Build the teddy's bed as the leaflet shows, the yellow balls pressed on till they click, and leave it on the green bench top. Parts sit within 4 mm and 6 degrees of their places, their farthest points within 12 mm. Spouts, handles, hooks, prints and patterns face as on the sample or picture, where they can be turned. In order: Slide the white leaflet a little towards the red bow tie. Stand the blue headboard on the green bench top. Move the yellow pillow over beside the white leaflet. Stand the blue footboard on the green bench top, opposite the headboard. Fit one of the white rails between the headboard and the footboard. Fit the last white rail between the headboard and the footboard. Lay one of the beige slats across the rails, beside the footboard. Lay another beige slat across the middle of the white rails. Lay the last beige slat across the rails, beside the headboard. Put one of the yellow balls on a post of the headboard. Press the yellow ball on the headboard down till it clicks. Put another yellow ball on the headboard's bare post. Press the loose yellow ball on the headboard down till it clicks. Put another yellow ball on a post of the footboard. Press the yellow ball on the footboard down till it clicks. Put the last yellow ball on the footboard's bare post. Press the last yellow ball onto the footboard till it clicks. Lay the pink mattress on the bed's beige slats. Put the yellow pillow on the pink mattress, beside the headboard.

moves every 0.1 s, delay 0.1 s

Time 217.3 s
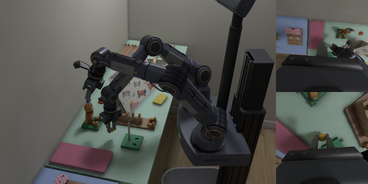C534 R466781576499600500574500567025e517676609 L443711548467594509525500597000e533661508

R520475535500505499500
R523480542500506499500
R526486547500506500500
R528491550500506500500
R529494553500507500500
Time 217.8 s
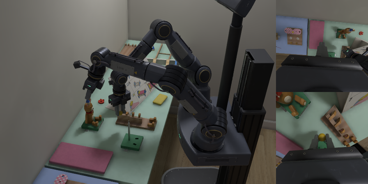C534 R477771597499600500580501559025e529661623 L443711548467594509525500597000e533661508

R531496555501508500500
R532497556501508499500
R531498555500507499500
R531498556500507500500
R532498557500507500500
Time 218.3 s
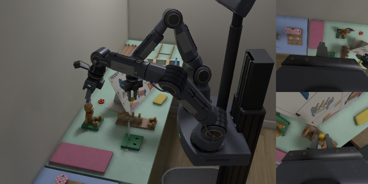C534 R496769630500600500589501546025e548652642 L443711548467594509525500597000e533661508

R531498555501507500500
R531499555501508500500
R530499555500508500500
R530498555500507499500
R532498556501508499500
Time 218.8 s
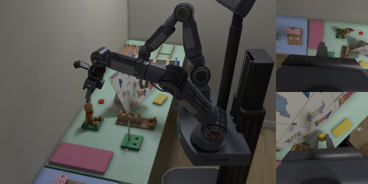C534 R511768658499600500594501535025e560650651 L443711548467594509525500597000e533661508

R531499555501508500500
R530499554501507500500
R530499555500507500500
R531498556500508500500
R532498556501508500500
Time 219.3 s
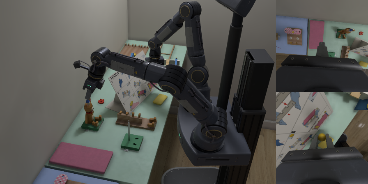C534 R528768688500600500598500521025e568650656 L443711548467594509525500597000e533661508

R531498555501507500500
R530498554500507500500
R532497556500508500500
R532497556501507500500
R530497555501507500500
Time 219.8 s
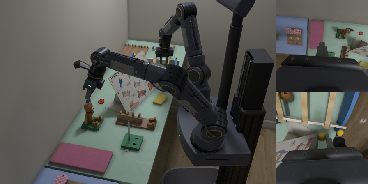C534 R546767721499600500600501505025e564655666 L443711548467594509525500597000e533661508

R530497554501508499500
R531498554501507500500
R531498554501507500500
R531499554500507500500
R528502549500507500500
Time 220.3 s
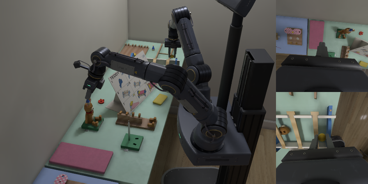C534 R561766748500600500600500493025e560666679 L443711548467594509525500597000e533661508

R524505541501506500500
R516507527501504500500
R508507514501502500500
R503504505
hold
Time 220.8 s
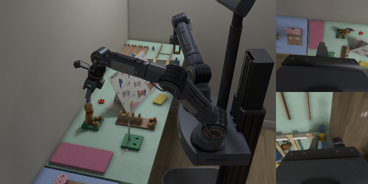C534 R570770764500600500599500485025e562680692 L443711548467594509525500597000e533661508

hold
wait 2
R501499500
R501502500
R501507499
R501511498
